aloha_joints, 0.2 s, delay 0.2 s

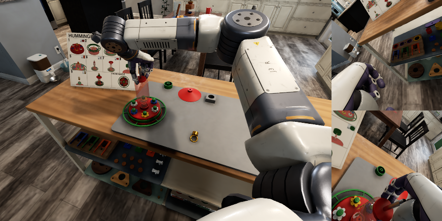R joints 109 35 -105 87 70 -100 109, 632 -255 211, 1 0 -100, 49 -87 1, 37, tips 15 21 124, 23 72 125, 5 73 125, -10 42 56, -22 42 51. L joints 62 92 -76 126 72 -36 16, 450 340 76, 8 -4 -100, -90 42 -9, 23, tips 17 -20 106, 16 -73 108, 6 -44 74, -10 -40 66, -21 -39 59. Torso joints 650. Base. Head -33 44. Camera 119 -44 547, 61 -39 -69, -54 -84 0
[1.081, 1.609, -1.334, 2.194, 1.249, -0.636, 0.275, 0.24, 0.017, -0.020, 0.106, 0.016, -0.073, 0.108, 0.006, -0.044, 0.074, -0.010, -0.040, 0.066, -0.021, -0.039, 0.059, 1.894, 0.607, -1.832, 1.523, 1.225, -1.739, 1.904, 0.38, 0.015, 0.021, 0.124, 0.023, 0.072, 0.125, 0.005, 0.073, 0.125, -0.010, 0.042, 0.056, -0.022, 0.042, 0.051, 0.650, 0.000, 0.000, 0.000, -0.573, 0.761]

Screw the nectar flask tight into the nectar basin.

[1.081, 1.610, -1.334, 2.194, 1.249, -0.636, 0.274, 0.24, 0.017, -0.020, 0.106, 0.016, -0.073, 0.108, 0.006, -0.044, 0.074, -0.010, -0.040, 0.066, -0.021, -0.039, 0.059, 1.892, 0.608, -1.830, 1.520, 1.230, -1.737, 1.901, 0.49, 0.015, 0.015, 0.124, 0.023, 0.078, 0.125, 0.005, 0.079, 0.125, -0.010, 0.042, 0.057, -0.022, 0.041, 0.052, 0.650, 0.000, 0.000, 0.000, -0.572, 0.761]
